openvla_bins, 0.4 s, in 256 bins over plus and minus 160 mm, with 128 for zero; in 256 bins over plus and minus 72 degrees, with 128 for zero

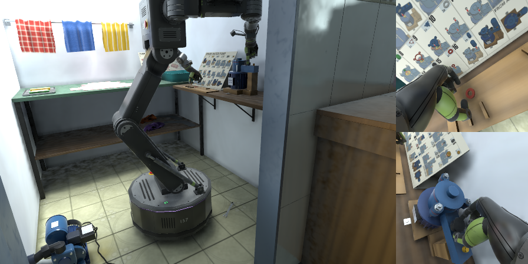R 315 -436 1494, 4 95 31, 28 -31 91, 18, tips 15 23 124, 15 68 125, 7 43 72, -10 40 64, -21 39 58. L -19 -380 1883, 2 95 32, -86 18 -48, 23, tips 16 -21 106, 17 -73 107, 6 -44 74, -10 -41 66, -21 -39 60. Base. Camera 1027, -3 -95 -32

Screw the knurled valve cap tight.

128 128 127 130 186 147 7 128 125 128 128 130 128 128 128 126 128 128 127 129 129 127 128 128 128 128 128 128 60 128 128 128 128 128 128 128 128 128 128 128 128 128 128 128 128 128 128
